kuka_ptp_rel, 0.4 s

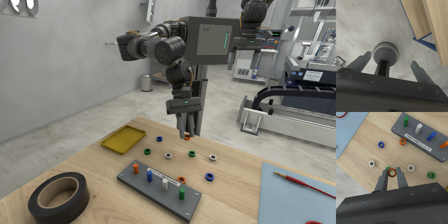R joints 77 45 -77 84 -68 -25 118, 675 -355 84, 48 2 -88, 4 -100 -1, 24. L joints 137 -9 -126 100 -39 39 -159, 457 -26 257, 0 0 -100, 0 -100 0, 110. Torso joints 752. Camera 1084 -534 390, -86 23 -45, 25 97 3

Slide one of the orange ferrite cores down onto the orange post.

R: PTP_REL {A1 2.07, A2 -0.19, A3 -1.80, A4 -17.50, A5 3.60, A6 3.12, A7 -4.96}
R: GRIP(14.8)
L: PTP_REL {A1 -0.03, A2 -0.11, A3 -0.01, A4 -0.16, A5 -0.02, A6 0.09, A7 -0.02}
